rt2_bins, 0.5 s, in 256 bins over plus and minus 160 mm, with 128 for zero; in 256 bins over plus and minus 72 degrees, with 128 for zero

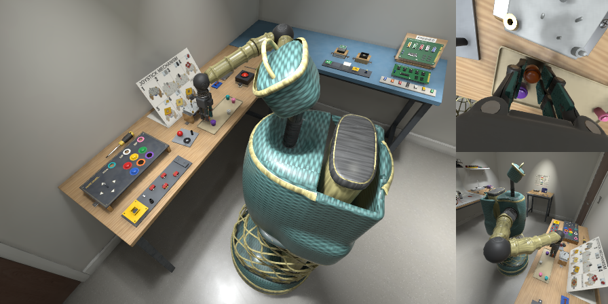R 564 -354 47, 0 1 -100, -12 -99 -1, 30. Base. Camera 28 513 980, 27 -55 -79, -93 -37 -5

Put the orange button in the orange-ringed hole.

0 145 169 186 128 128 136 255 128 128 128
